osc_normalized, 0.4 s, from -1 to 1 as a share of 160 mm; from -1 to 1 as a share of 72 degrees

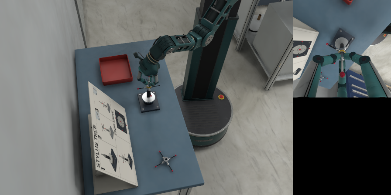R 369 -436 173, 0 1 -100, -17 99 1, 10, tips 0 -14 151, 11 7 152, -11 6 151. Base. Camera 1252 -513 1254, -59 4 -81, 6 100 1

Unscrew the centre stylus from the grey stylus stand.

[0.003, -0.001, -0.002, -0.007, 0.002, -0.134, 0.82, 0.000, -0.135, 0.070, 0.156, 0.093, 0.112, -0.154, 0.096, 0.110, 0.000, 0.000, 0.000]
